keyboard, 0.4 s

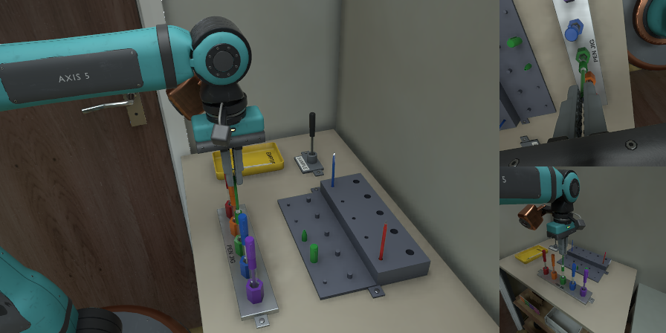R -59 402 570, 0 100 0, -98 0 -20, 5. Camera 597, -4 56 83, 100 8 0

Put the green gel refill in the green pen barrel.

> f37 z2
